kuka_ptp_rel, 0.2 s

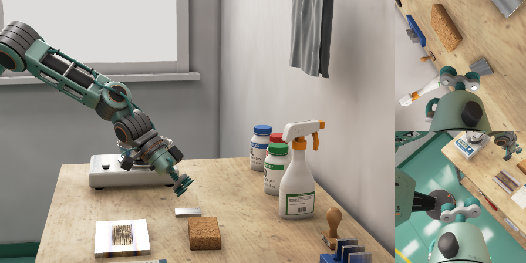R joints 145 27 62 97 30 -59 90, 471 -33 352, -10 56 -82, 96 26 6, 40. L joints 113 -10 -35 73 -22 7 90, 788 351 68, 73 11 -67, -66 35 -66, 0. Torso joints 662. Camera 1582 -655 521, -59 77 -24, 80 60 0

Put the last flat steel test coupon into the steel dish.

R: PTP_REL {A1 0.03, A2 0.09, A3 -0.02, A4 0.07, A5 0.00, A6 0.00, A7 -0.03}
L: PTP_REL {A1 -1.67, A2 2.53, A3 0.08, A4 -7.29, A5 -3.48, A6 -10.79, A7 -0.39}
